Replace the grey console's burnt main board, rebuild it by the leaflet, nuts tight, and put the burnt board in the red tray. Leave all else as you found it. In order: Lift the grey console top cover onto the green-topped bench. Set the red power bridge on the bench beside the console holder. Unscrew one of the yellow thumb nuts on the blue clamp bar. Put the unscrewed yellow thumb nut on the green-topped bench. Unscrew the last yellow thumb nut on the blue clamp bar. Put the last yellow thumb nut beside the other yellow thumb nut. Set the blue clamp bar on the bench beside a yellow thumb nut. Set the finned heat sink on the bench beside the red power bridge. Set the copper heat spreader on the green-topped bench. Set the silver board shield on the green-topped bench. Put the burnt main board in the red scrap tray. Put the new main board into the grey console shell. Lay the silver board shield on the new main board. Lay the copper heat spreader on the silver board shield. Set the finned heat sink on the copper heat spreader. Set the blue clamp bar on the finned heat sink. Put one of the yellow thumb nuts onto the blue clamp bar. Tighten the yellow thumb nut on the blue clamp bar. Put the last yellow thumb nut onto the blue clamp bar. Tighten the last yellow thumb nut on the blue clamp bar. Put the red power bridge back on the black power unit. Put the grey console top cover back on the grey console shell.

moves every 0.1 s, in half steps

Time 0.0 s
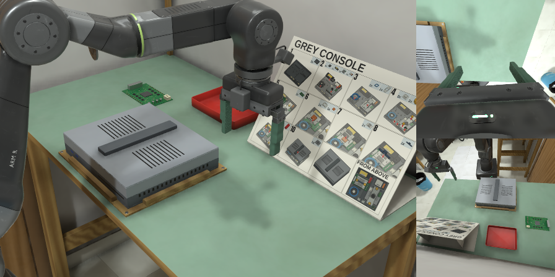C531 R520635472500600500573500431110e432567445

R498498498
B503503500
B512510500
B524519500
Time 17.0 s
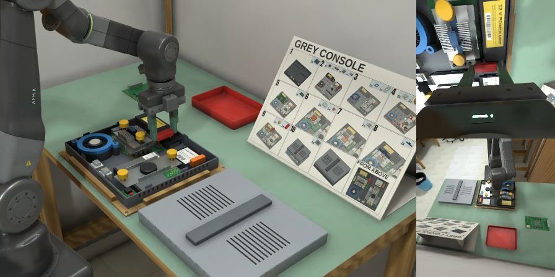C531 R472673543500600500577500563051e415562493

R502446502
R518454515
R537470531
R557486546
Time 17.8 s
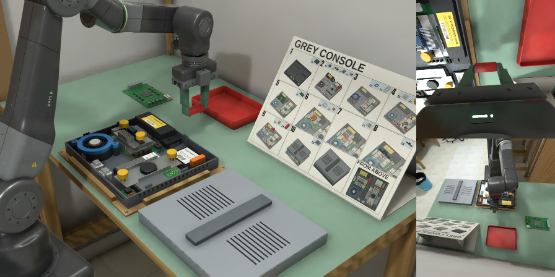C531 R493665560500600499577501563051e426569504

R532538526
R516552512
R502558502
R498552498
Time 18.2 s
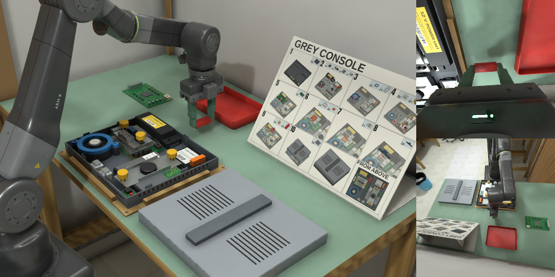C531 R496677562500600500578500563051e432573511

R498540498
R498528498
R500514500
hold
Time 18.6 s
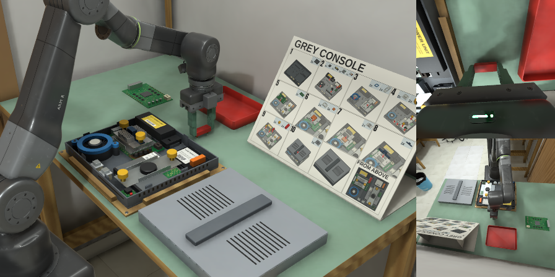C531 R496682562500600500577500563051e434575513

R498500498
R498500498
hold
R500500498500500500513
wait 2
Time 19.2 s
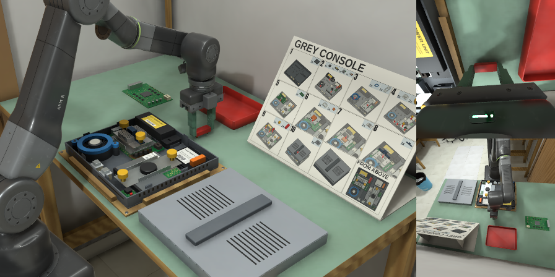C531 R496682562500600500577500563051e434575513

hold
hold
hold
R498494500
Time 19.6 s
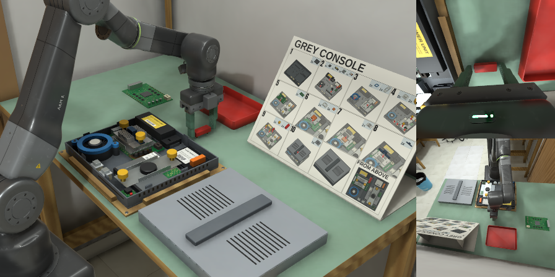C531 R496683562500600500577500563064e434575513

R498478500
R500458498
R500438498
R498430498500502500465
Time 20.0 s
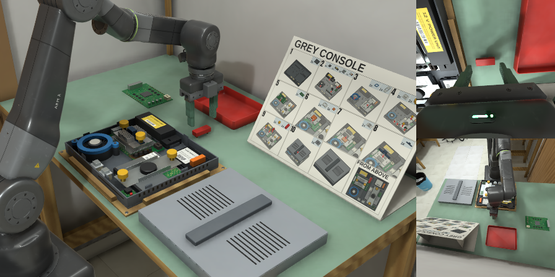C531 R496672562500600500578500563064e432573510

R493436495500510500500
R489446492500520500500
R478466487500540500500
R467486481500562500500
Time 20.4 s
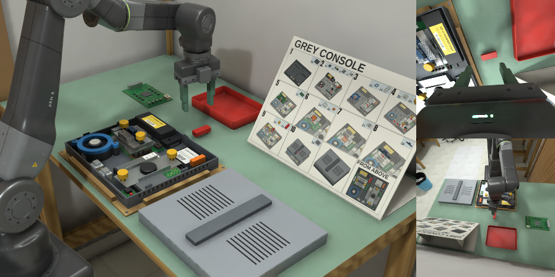C531 R492663560500600500590500543064e427569506

R458496476500578502500
R453498473500588502500
R451498471500592500500
R451498471500594500500
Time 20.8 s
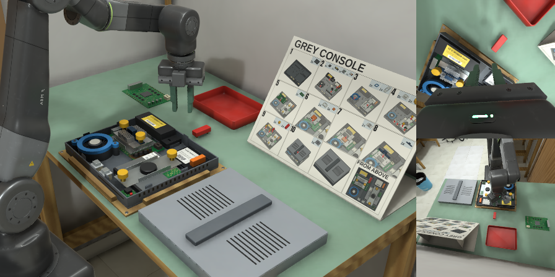C531 R482662554500600500597500476029e420565499

R451498471500594500500
R451498471500594500500
R451498471500594500500
R451500471500594502500
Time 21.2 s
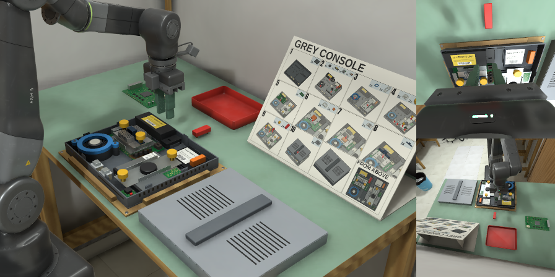C531 R472662548500600500557500418029e413562492

R451500471500592502500
R451498471500592500500
R456498474500586500500
R460500478500576500500
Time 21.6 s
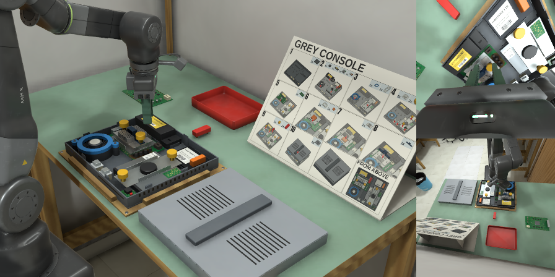C531 R461662542500600500493500400029e406559484

R469508480500560500500
R478516485500544502500
R487520492500526502500
R495518497500510500500
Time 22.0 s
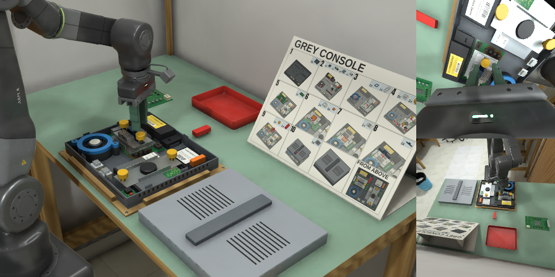C531 R457666539500600500465500406029e404559481

R500510498
hold
hold
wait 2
R498516500
